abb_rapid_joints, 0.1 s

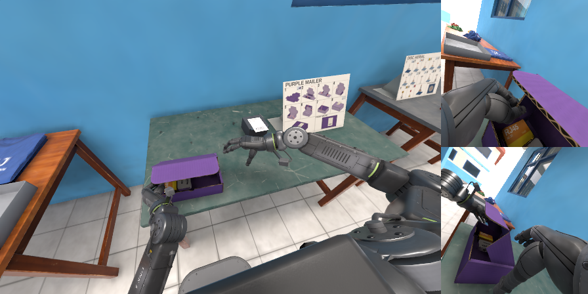R joints 21 70 -32 120 111 -36 -39, 436 -172 951, 12 47 -88, 48 74 46, 81, tips 13 -11 103, 18 89 104, 4 90 105, -10 90 102, -23 87 86. L joints -11 8 -35 129 -55 -73 126, 446 114 895, 85 -29 -44, -32 -95 0, 0, tips 22 -35 104, 19 -46 107, 4 -42 105, -11 -40 101, -22 -39 92. Torso joints 705. Base. Camera 128 -23 1375, 65 -18 -74, -27 -96 0
T_ROB_R: MoveAbsJ [20.7,70.2,-31.6,120.4,111.4,-36.2,-38.8], vmax, fine, tool0;
T_ROB_R: g_MoveTo 80.6;
T_ROB_R: Set_thumb [12.5,-10.7,103.2];
T_ROB_R: Set_index [18.0,88.8,104.4];
T_ROB_R: Set_middle [3.6,89.8,105.3];
T_ROB_R: Set_ring [-10.3,89.8,102.4];
T_ROB_R: Set_little [-23.2,86.7,86.4];
T_ROB_L: MoveAbsJ [-10.7,7.9,-34.9,129.4,-55.3,-72.6,125.8], vmax, fine, tool0;
T_ROB_L: g_MoveTo 0.0;
T_ROB_L: Set_thumb [21.7,-34.7,103.6];
T_ROB_L: Set_index [19.1,-46.0,106.6];
T_ROB_L: Set_middle [3.6,-42.2,104.5];
T_ROB_L: Set_ring [-10.6,-40.4,101.4];
T_ROB_L: Set_little [-22.4,-39.4,91.8];
Set_torso [705.4];
Set_base [0.0,0.0,0.0];

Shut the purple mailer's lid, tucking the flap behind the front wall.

T_ROB_R: MoveAbsJ [17.2,74.1,-29.5,123.2,110.0,-32.5,-48.6], vmax, fine, tool0;
T_ROB_R: Set_thumb [12.4,-10.7,103.2];
T_ROB_R: Set_index [18.0,88.9,104.6];
T_ROB_R: Set_middle [3.7,90.3,105.3];
T_ROB_R: Set_ring [-10.3,89.6,102.4];
T_ROB_R: Set_little [-23.5,87.2,86.2];
T_ROB_L: MoveAbsJ [-9.8,7.5,-34.9,130.0,-54.9,-73.0,124.8], vmax, fine, tool0;
T_ROB_L: Set_thumb [20.3,-48.5,97.7];
T_ROB_L: Set_index [16.9,-34.2,102.2];
T_ROB_L: Set_middle [3.8,-40.0,103.3];
T_ROB_L: Set_ring [-10.6,-40.3,101.4];
T_ROB_L: Set_little [-22.6,-39.5,91.8];
Set_base [0.1,0.0,0.0];
